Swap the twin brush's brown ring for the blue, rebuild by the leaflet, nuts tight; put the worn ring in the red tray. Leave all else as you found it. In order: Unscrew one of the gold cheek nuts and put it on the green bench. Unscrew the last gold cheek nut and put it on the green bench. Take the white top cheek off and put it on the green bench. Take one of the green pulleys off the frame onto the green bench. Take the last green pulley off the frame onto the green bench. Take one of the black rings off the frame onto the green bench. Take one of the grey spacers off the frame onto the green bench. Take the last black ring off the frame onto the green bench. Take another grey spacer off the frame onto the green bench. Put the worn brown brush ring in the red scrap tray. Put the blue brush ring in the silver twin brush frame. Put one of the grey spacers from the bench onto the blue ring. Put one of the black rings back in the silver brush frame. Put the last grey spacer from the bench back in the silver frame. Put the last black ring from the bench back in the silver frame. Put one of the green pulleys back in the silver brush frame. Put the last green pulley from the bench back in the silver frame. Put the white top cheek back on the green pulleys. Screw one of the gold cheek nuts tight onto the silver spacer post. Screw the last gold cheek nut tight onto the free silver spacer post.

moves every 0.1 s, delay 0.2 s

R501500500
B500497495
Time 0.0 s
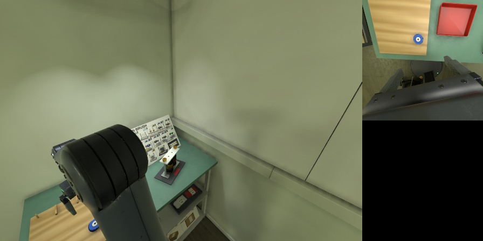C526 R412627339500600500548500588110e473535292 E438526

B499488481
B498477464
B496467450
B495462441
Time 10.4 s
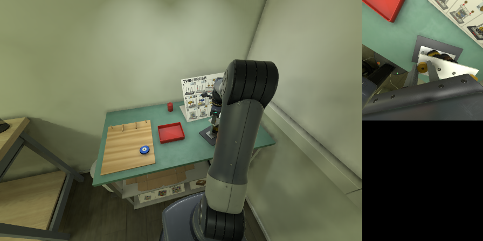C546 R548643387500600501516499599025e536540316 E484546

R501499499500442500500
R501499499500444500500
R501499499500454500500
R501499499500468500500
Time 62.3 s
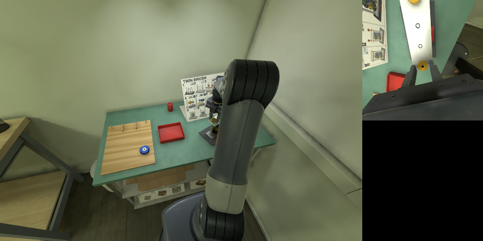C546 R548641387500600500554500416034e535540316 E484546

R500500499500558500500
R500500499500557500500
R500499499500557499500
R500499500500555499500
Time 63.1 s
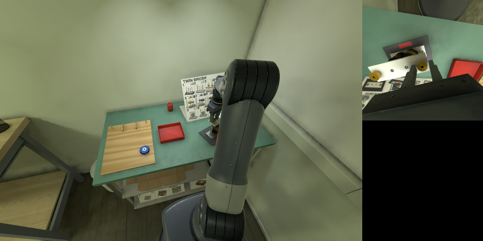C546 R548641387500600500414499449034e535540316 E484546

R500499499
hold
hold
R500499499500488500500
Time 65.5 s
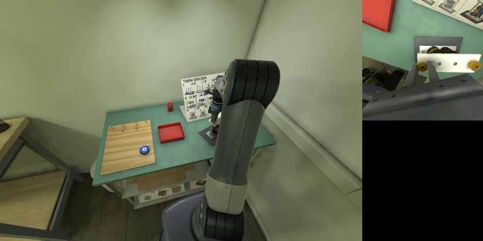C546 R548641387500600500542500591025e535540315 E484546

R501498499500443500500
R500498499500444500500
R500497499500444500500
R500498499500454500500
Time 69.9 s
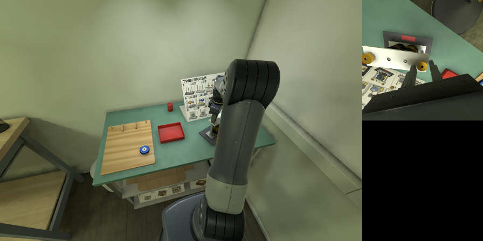C546 R548641387499600500432500427034e535540315 E484546

R500499499500524500482
R500499500500511500500
R500500500
hold
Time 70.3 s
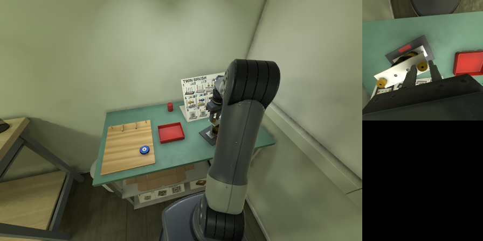C546 R548641387500600500409500459027e535540315 E484546

hold
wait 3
R500500499500500500515
R500500499500500500509
hold
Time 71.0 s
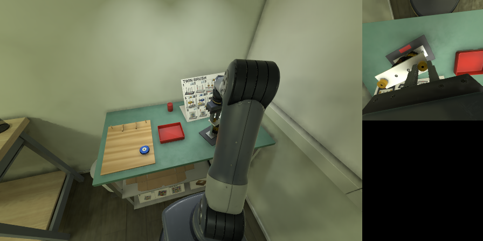C546 R548641387500600500409500459026e535540316 E484546

hold
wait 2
R500501500
R500502500501500500481
R500502499
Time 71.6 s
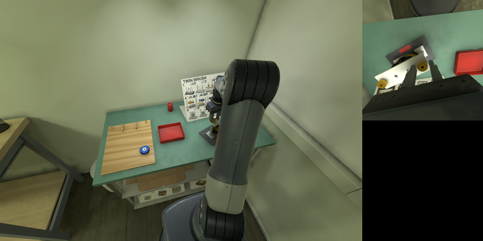C546 R548641387500600500409500459035e535540316 E484546

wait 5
R500498499
R500497499
R500496499
R500495499
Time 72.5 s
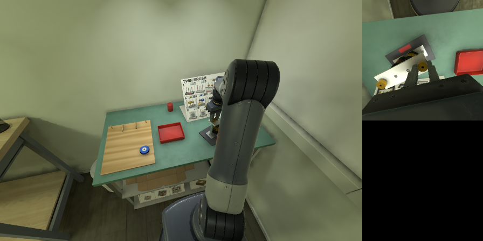C546 R548641387500600500409500459026e535540315 E484546

R500499499
hold
hold
hold
hold
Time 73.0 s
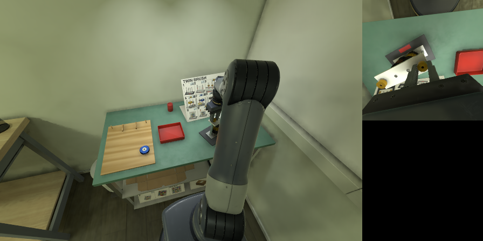C546 R548641387500600500409500459026e535540316 E484546

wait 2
R500498499
R500496499
R500495499
R500496499
R501497499
hold
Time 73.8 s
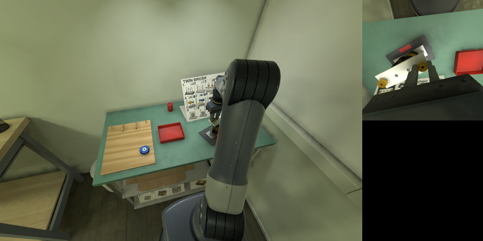C546 R548640387500600500409500459026e535539315 E484546

R500499499
hold
R500498499
R499493499
R497489498499499500500
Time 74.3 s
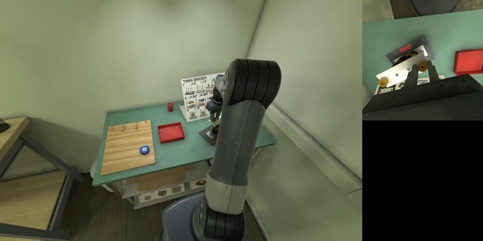C546 R548639387500600500409500459026e535539315 E484546

R495489496499497500500
R492491495500492501500
R488494492500483501500
R483497489500473500500
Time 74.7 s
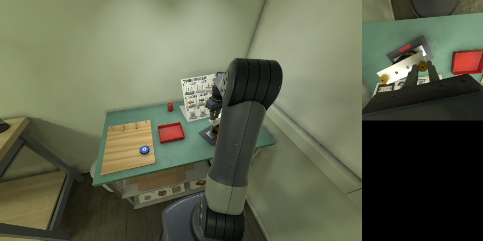C546 R546635386500600500412500453026e534538312 E484546

R475499485500463500500
R471503483500457501500
R476508486500459501500
R483515489500461501500
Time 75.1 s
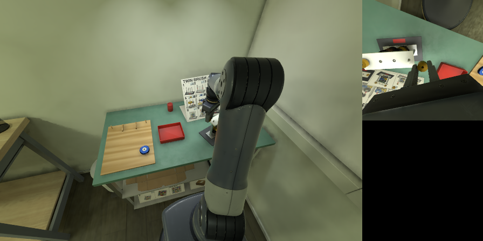C546 R535635380500600500447500415026e530535307 E484546

R489524493500458501500
R493531495500454501500
R497534497500455500500
R500532499501460500500
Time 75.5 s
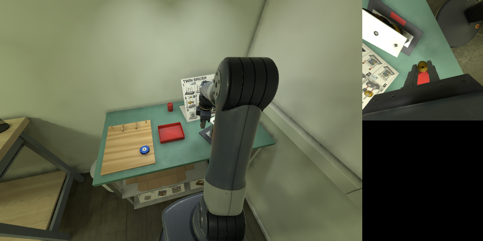C546 R531644376499600499510499400026e530535309 E484546

R500525500500470501500
R500519499500479501500
R501518499501490500500
R501523499500497500500
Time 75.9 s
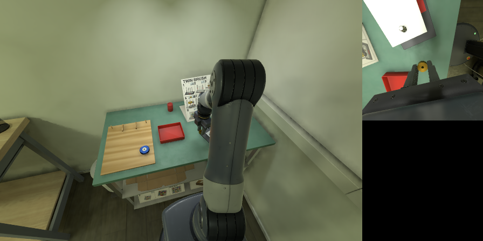C546 R529657377499600499554500416026e528540317 E484546

R500529499
R500532499
R500530499
R500524499
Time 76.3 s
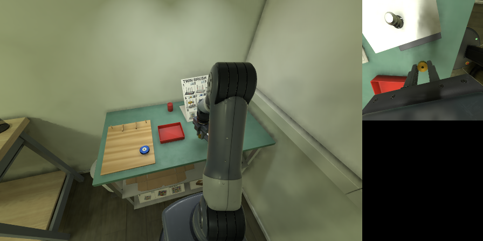C546 R530670377499600499557499418026e529546325 E484546

R500516499
R500509499
hold
hold
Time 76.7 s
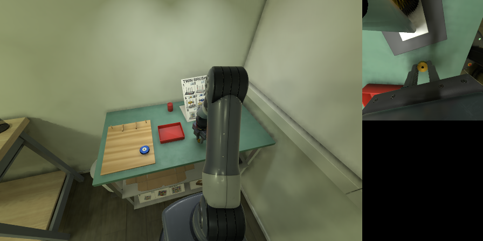C546 R529678377499600499557500418026e529550330 E484546

R501499500
R501501500
R500502499
R500502499
R500503499
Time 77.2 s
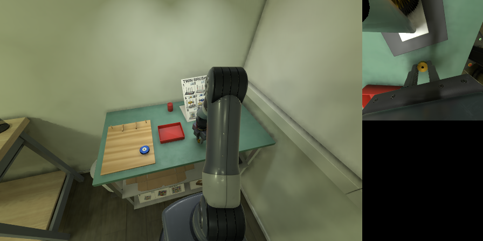C546 R530679377499600499557500418026e529550330 E484546

R501503500
R500499499
hold
hold
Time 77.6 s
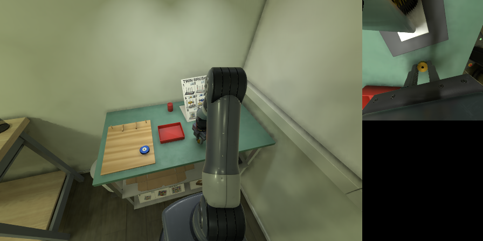C546 R531678376499600499557500418026e530549329 E484546

R501500500
hold
hold
R500500499501500500515
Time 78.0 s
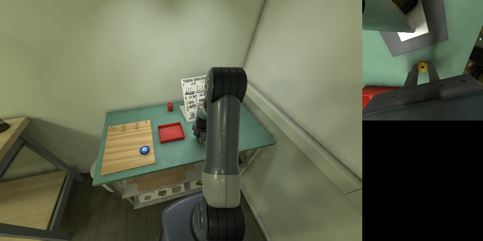C546 R530679377499600499557500418026e529550330 E484546

hold
hold
hold
hold
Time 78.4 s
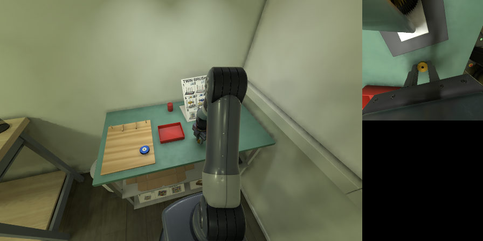C546 R530679377499600500557500418026e529550330 E484546

R500499500
hold
hold
R501493499
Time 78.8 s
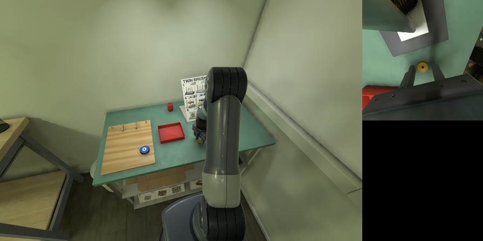C546 R529679377499600500557500418041e529550330 E484546

R501485499
R500472499
R500461500
R501453500500505500500
R501448500499512500504
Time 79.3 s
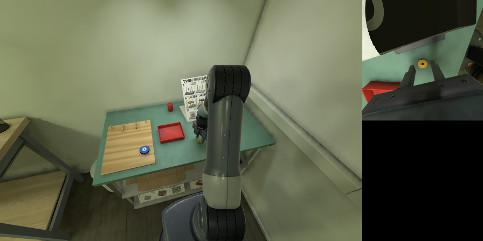C546 R530670377499600500557500418041e529544323 E484546

R501449500499523499500
R501452501500532499500
R505459503500532500500
R509470505500527500500
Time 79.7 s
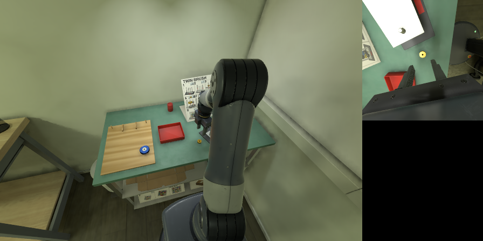C546 R530648377500600500534500406045e528536310 E484546

R511481507500523500500
R513489508499521500500
R521493514499527500500
R531496520500535500500
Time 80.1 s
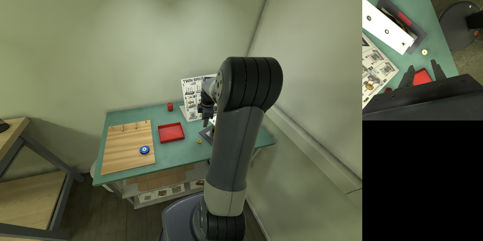C546 R534636379500600500494500400045e530535307 E484546

R541498526500540500500
R548499531500545499500
R549501531500544499500
R547501529500542499500
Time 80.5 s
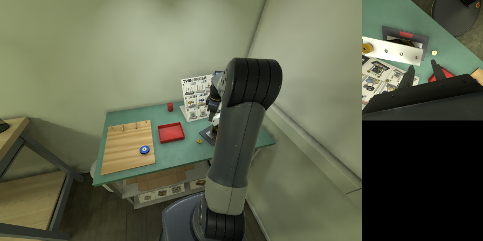C546 R549634389499600499442499418045e537541317 E484546

R540500526500537499500
R533500522501531499500
R525500516501525499500
R518500510500519499500
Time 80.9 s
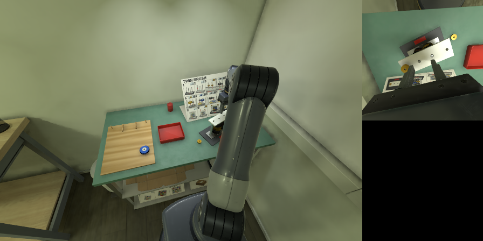C546 R568635401499600499406499466045e545549327 E484546

R512502507500512499500
R508504504500506500500
R504506502
R502507501
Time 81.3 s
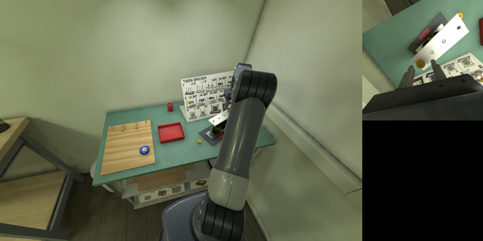C546 R575636406500600499400500491045e549554331 E484546

R501505500
R500501499
hold
hold
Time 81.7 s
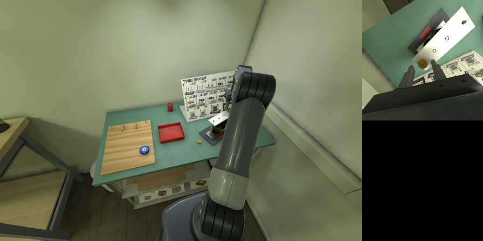C546 R576638407499600499400499491045e549555331 E484546

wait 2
R500505499
R500511499
R500512499
R500510499500501500471
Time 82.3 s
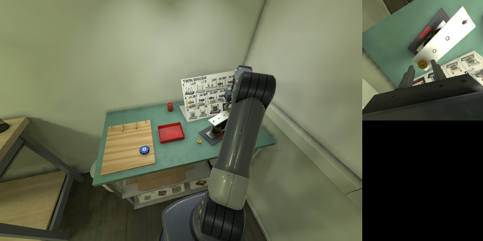C546 R576640407500600499400499491045e549555332 E484546

R500505499
hold
hold
hold
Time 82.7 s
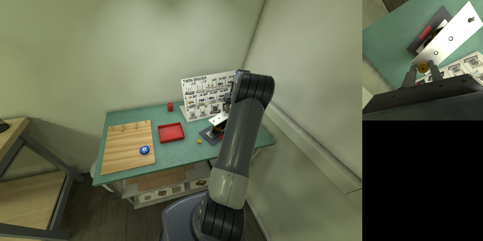C546 R576643407499600499400499492027e550556333 E484546

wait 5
R500498499
hold
hold
R500498499501488500500
R500498499501474500500
R499498499500459500500
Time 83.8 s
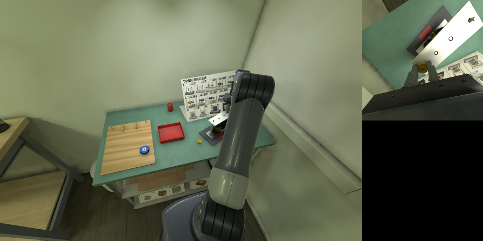C546 R576643407500600499401500485025e550556332 E484546

R499498499500449500500
R499498499500445501500
R499498499500444501500
R499498499500443501500
